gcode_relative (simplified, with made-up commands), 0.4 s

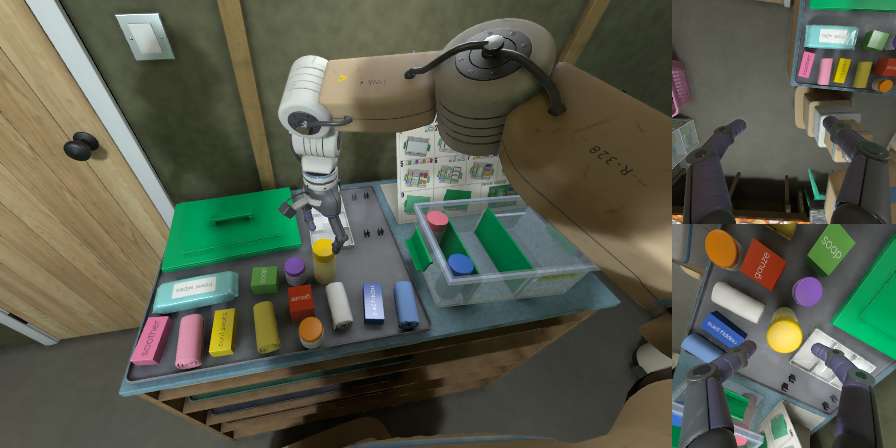R 476 -120 153, 0 0 -100, 93 37 0, 64, tips 0 -41 146, 0 40 147. L 368 352 384, 0 0 -100, 0 -100 0, 91, tips 0 54 146, 0 -53 147. Base. Head -18 46. Camera 97 -23 597, 66 -22 -72, -31 -95 0

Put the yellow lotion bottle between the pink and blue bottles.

T1 G91 G1 X0.0 Y-0.8 Z-6.7 A0.0 B0.0 C0.0 S64.4
T2 G91 G1 X0.0 Y0.0 Z0.0 A0.0 B0.0 C0.0 S91.7
